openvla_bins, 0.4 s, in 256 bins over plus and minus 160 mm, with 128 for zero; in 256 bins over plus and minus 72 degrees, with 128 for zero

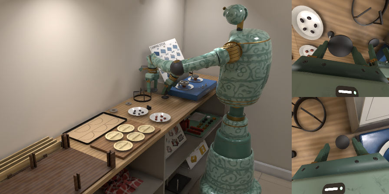R 149 -43 2252, -37 74 56, 55 -31 78, 71. L 44 -56 2083, -1 93 37, 54 -30 78, 75. Base. Camera 1706, 0 -93 -37

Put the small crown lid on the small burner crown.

128 138 132 128 128 128 165 128 128 128 128 128 128 151 128 128 128
